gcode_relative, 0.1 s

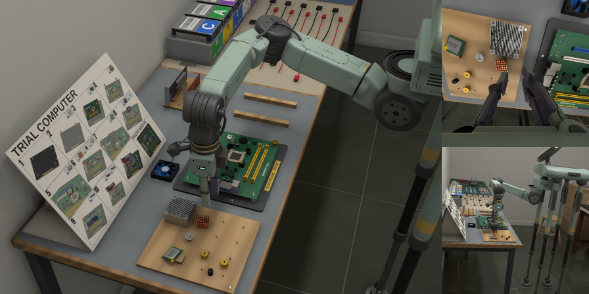R 615 321 76, 0 -1 -100, 15 -99 1, 28. Base. Camera 302 1089 936, 26 -71 -65, -94 -33 -1

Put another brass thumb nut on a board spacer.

G91 G1 X-7.6 Y24.6 Z-2.0 A0.2 B0.2 C9.2 S28.2
